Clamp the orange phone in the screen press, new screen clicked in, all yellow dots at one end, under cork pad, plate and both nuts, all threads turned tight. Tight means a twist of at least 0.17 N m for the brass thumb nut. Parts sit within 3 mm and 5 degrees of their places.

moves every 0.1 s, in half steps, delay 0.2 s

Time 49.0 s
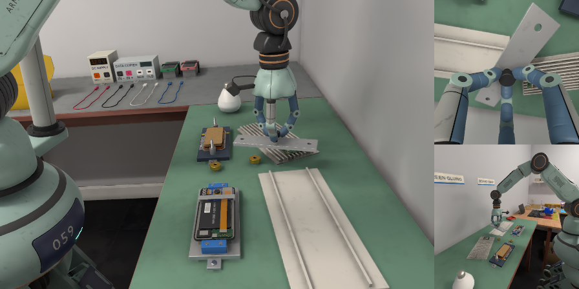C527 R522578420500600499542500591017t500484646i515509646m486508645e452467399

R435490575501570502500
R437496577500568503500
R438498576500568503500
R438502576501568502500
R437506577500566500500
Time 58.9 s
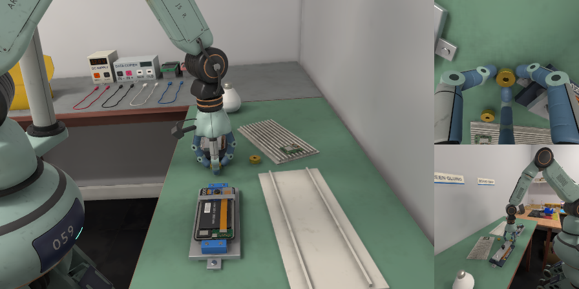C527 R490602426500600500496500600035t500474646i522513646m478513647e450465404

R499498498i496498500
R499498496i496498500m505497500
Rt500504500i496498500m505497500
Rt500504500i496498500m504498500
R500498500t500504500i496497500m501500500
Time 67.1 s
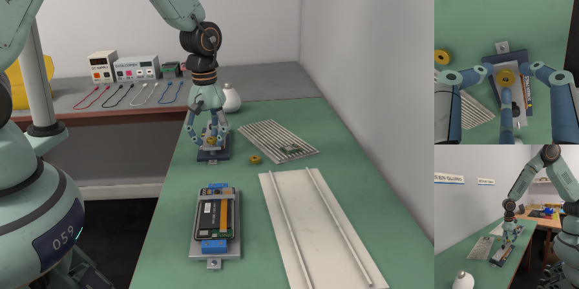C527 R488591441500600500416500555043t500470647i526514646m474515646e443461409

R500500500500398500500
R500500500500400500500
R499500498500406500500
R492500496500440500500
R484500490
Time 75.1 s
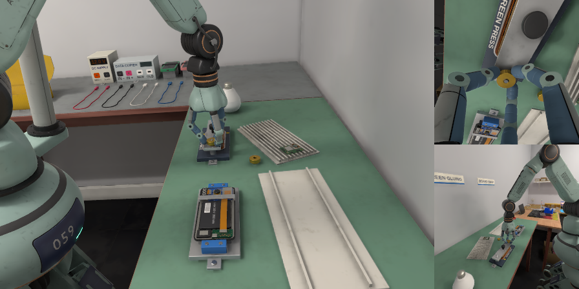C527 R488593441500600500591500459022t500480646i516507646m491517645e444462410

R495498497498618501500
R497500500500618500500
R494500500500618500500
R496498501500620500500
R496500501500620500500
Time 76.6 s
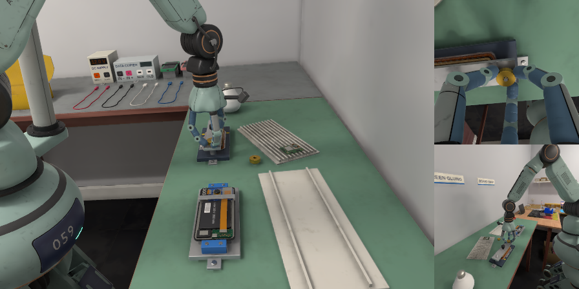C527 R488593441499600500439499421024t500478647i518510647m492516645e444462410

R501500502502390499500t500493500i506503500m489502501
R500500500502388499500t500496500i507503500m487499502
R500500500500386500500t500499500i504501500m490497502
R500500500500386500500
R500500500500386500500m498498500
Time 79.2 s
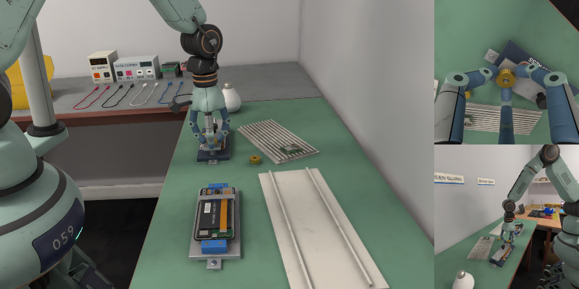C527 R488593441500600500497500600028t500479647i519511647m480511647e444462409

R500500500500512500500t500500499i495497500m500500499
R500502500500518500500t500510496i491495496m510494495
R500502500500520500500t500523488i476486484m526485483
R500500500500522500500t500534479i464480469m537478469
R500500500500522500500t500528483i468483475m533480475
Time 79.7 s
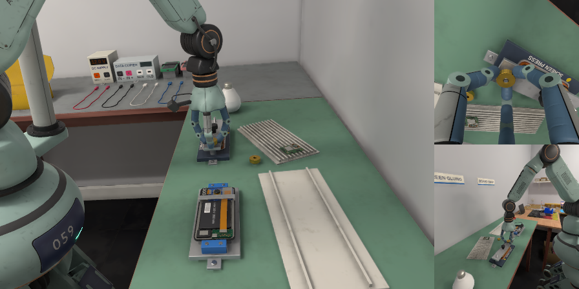C527 R488593441500600500509500600022t500482647i516508647m483511647e444462409

R500500500500522500500t500525486i471485479m529480479
R500498500500522500500m527479480
R498498501500522500500t500528483i466485474m530477475
R498498501500522500500t500531481i462484470m532474472
R498498501500522500500t500534478i459483465m534472467
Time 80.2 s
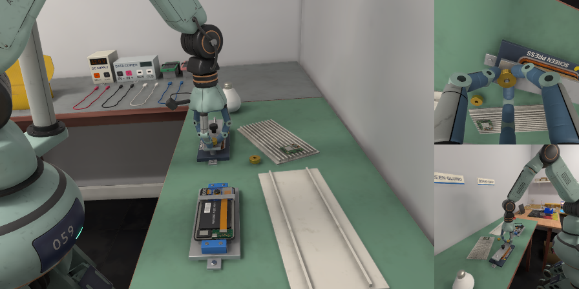C527 R488593441500600500529500596020t500482646i517506646m486513646e444462409

R498498501500522500500i459484465
R498498501500522500500i458485465m532470468
R498498501500522500500m531469468
R498498501500522500500i458487466m531467467
R498498501500522500500
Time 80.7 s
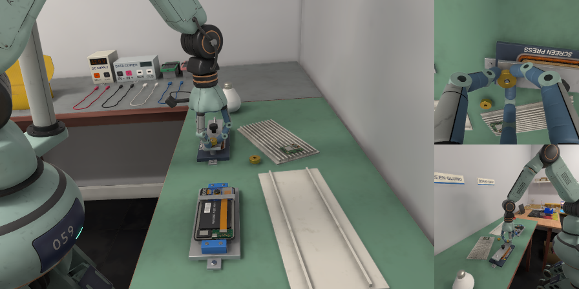C527 R488593441500600500548501588020t500483646i517503646m488515646e444462410

R498498501500524500500t501533478i457490466m529465467
R500498503500524500500
R500498503502522499500t501533478i457492467m528463467
R498498501502522499500t501533478i456493467m527462466
R498498501500522500500t501532478i456495467m526461466
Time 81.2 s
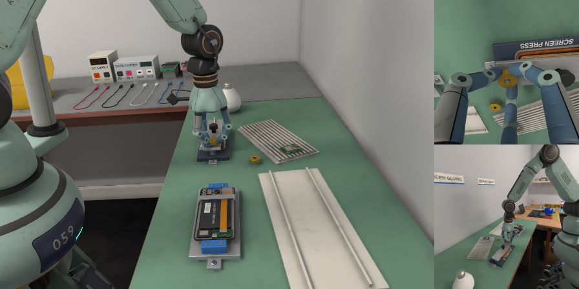C527 R488593441500600499564501577019t500483646i518501645m490516645e444462410

R500498503500516500500t501532478m525459466
Rt502532478i455497467m524458466
Rt502532479i455498468m523457466
Rt502532479i455499468m523456466
Rt502532478m522455465
Rt502532478i454500467
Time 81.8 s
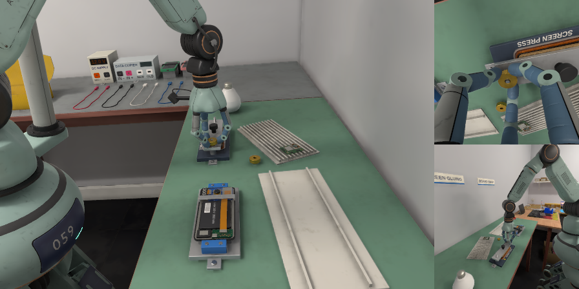C527 R488593440500600499571501570019t500484646i518501645m491517645e444462410

Rt502525485i460495472m525463470
R500496503502500499500t501509496i485498494m511486492
R500496503502490499500t500499500i501500500m499501500
R500498503500450500500t500497500i503502500m497502500
R498498501500410500500t500496500i504504500m496502500
R498498501500390500500t500492499i506508500m490501500
R500500500500386500500t500491500i504510501m488497501
R502500499500386500500t500494500m490496501
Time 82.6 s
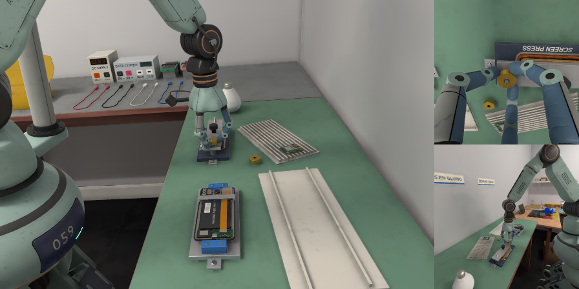C527 R488593441500600500532500595028t500479646i521503645m487519645e443462410

R502500499500386500500t500498501i500505501m495496501
R500500500500386500500
R498500501500396500500t500501500
R500500500500434500500i500501500m500499500
R500500500500476500500
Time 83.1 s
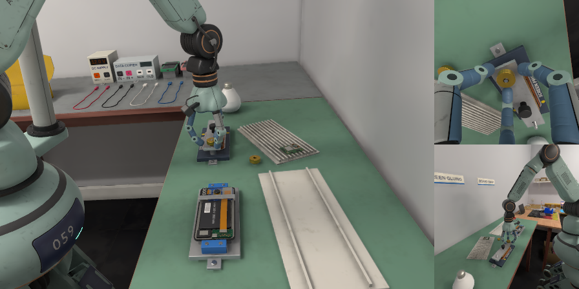C527 R488593441500600500432500574039t500472647i524513647m477515647e443462410

hold
hold
Rt500504500i495498500m504497500
hold
Rt500504500m504497500
R500500500500502500500t500504500i496497500m504497500
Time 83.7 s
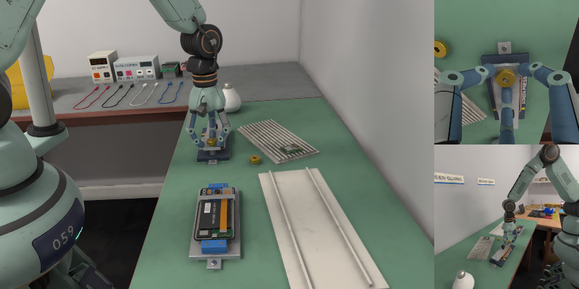C527 R488593441500600500419500559035t500475646i522513647m478513647e443462410

Rt500504500i496497500m504498500
R500500500500504500500t500504500i496497500m504498500
R500500500500512500500t500499500i495497500m505498500
R500500500500518500500t500501499i499499499m502499499
R500500500500520500500t500514494i483491491m516490491
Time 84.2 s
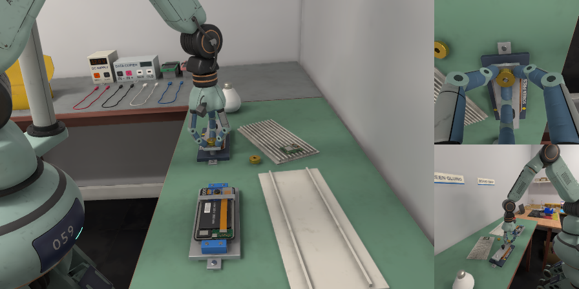C527 R488593441500600500421500561025t500479647i517509647m482510647e443462409

R500500500500522500500t500527486i470484477m530482477
R500500500500522500500t500534478i461479465m538477465
R500500500500522500500t500532479m536476467
R500498500500522500500i461481466
R499498498500522500500i460482466m533474468
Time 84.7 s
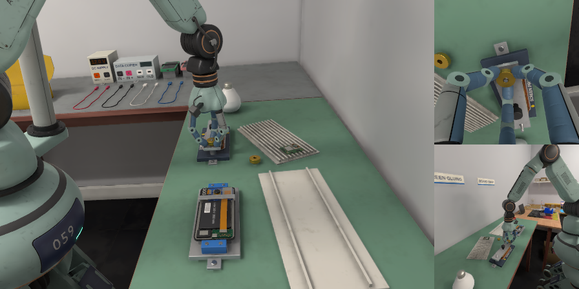C527 R488593441500600500435500576020t500481646i516506646m486511645e444462410

R497498500500522500500i460483466
R497498500500522500500
R500498500500522500500i460485467m532471468
R500498500500522500500
R500498500500522500500i459488467m530469468
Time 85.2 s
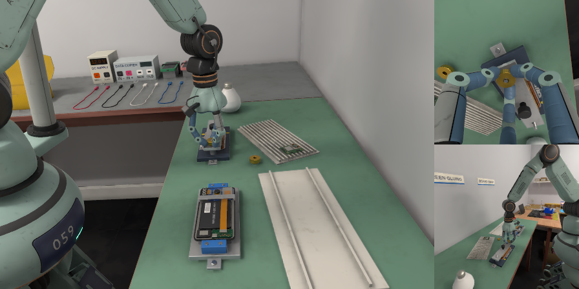C527 R488593441500600500451500587020t500482645i517504645m488514645e444462410

R498498501500522500500
R497498500500524500500i457490467m528467468
R497498500500524500500
R497498500500522500500t501531480i456492467m526465468
R497498500500522500500t501531480i456493467m526464467
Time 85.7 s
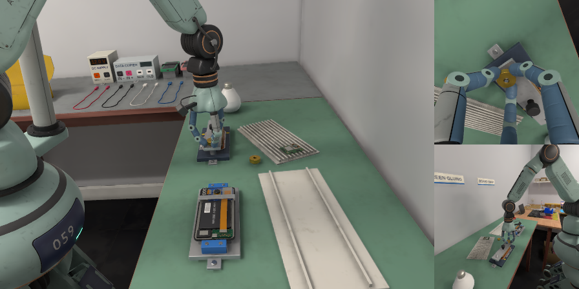C527 R488593441500600500470500595020t500482645i518502645m491515645e444462410

R497498500500524500500
R497498500500524500500t501531480i456495467m525462467
R497498500501516502500t501531480i455495467
Rt501531480i455496468m524461467
Rt502531480i455497468m524460467
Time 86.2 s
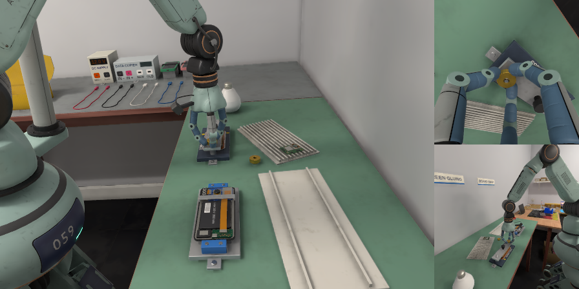C527 R488593441500600499488501599020t500482645i518502645m490515645e444462410

Rt502531480m524459466
Rt502531480i455498468m523459466
Rt502531480i454499468m523458466
R498498501500504500500t502531480
R498498501500510500500t502531480i454500468
R497498500500514500500t502531480i453501467
R497498500500520500500t502531480
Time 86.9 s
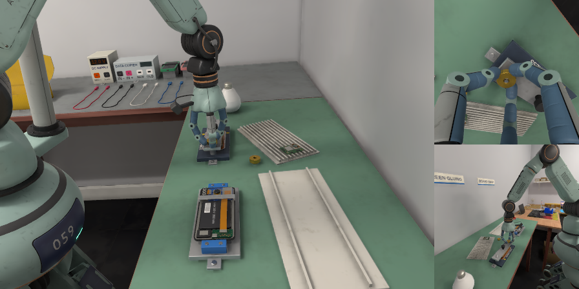C527 R488593441500600500490500600020t500482645i517502645m490515645e444462410

R498498501500522500500t502531480
R498498501500524500500t503531480
R498498501500524500500t503531480i453501466
R498498501500516500500t503530480
Rt503530480m522457466
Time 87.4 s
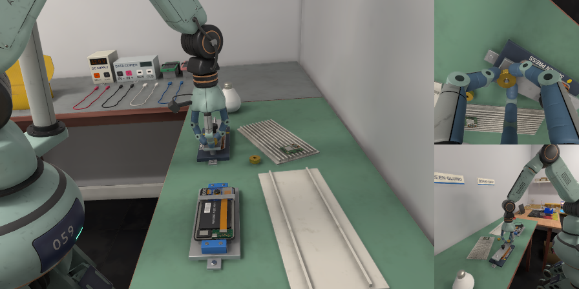C527 R488593441500600499507501600020t500482645i518501645m491516645e444462410

Rt503530480i452501466
R498496501t503530481
Rt503530481
Rt503530481
Rt502523486i458495470m524464470
Rt501508496i484500494m511487493
Rt500499500i501500500m499500500
Rt500497500i503502500m497502500
Rt500496500i503504500m495502500
Rt500488500i510510500m486504500
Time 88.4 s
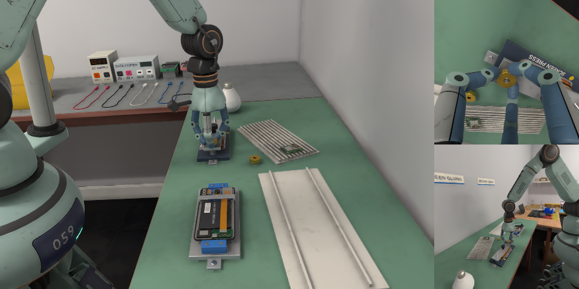C527 R488593441500600499510501600023t500480645i520500645m491518645e444462410

R500500500t500488501i508512501m483499501
Rt500493501i505510501m487497502
Rt500499501i501506501
Ri499503501m498498501
hold
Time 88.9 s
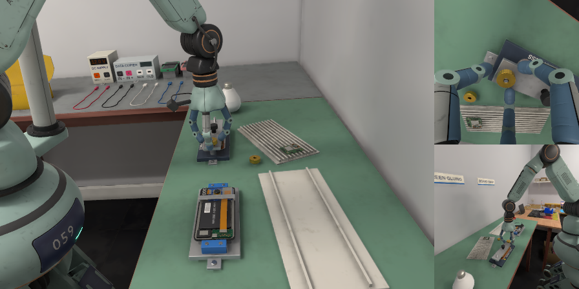C527 R488593441500600499510501599046t500468646i527513646m475517646e444462410

Rm500499500
R500496500
R504476499500496500500
R513458494500486500500
R537466485500460500500
R560484475500436500500
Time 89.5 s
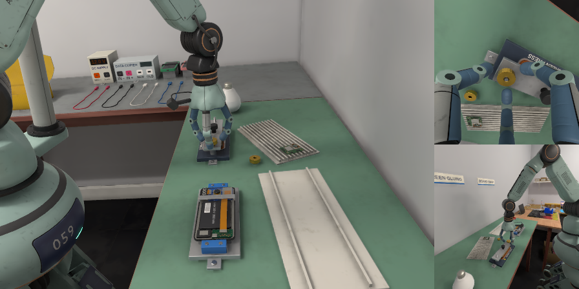C527 R489589441500600499508501600045t500469647i527515647m473516647e442460408

R571496472500422500500
R568502472500418500500
R563506473500422500500
R559510477500430500500
R547518481500444497500
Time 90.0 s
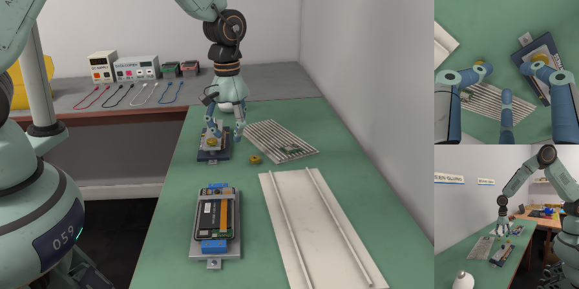C527 R505586434499600500447500585045t500469647i527515647m473516647e449465405

R534524484499458498500
R518516493499476498500
hold
hold
hold
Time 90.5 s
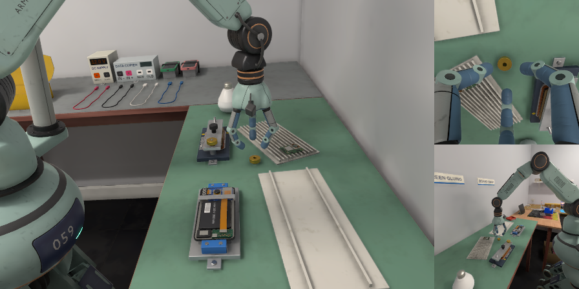C527 R514590430500600499418500558045t500469647i527515647m473516647e454470405

R500518500t500504500i497498500m503498500
R502534499t500506498i492496497m507495497
R503544500501500502500t500503500i497499500m503498500
R503544500t500508497i490495496m510494496
R502536499t500499501i501501501m498501501
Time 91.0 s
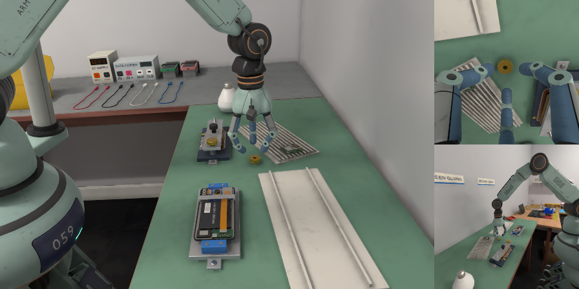C527 R514595430500600500418500558036t500474646i522513646m477513646e457473406

R500526500i502501501m498501501
R500512500
hold
hold
hold
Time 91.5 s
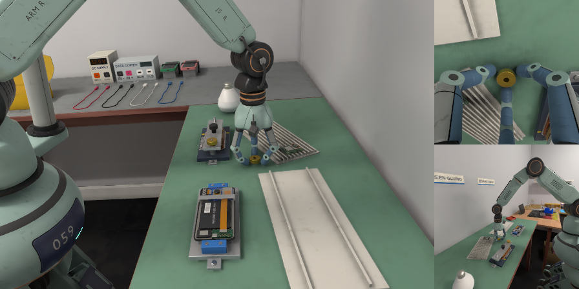C527 R515602430499600500418500558037t500473647i522513646m477513646e460476407

Rt500505500i496498500m504498500
hold
Rt500505500i496497500m504498500
Rt500505500i496497500m504498500
Rt500505500i496497500m504498500
Rt500505500i496498500m504498500
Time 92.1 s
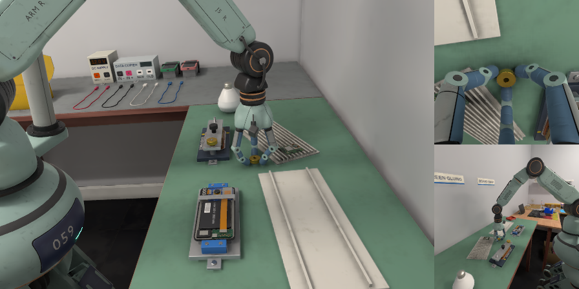C527 R515602430499600500418500558027t500479647i519511647m481511646e460476407

Rt500503498i495498498m504497498
Rt500511494i485492492m514491492
Rt500518490i477486485m523486485
Rt500521489i475485483m526485483
hold
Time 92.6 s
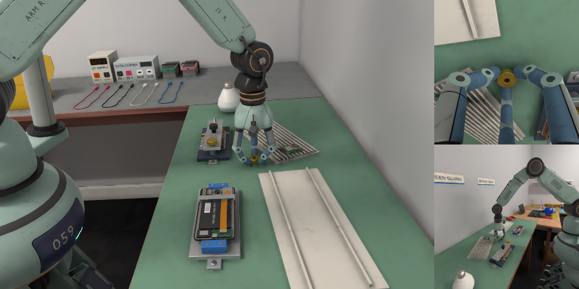C527 R515602430499600500418500558021t500482646i516510646m483509646e460476407

Rm525486484
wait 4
R500490500
R500470500
R497444503502498499500
R495422509502492499500
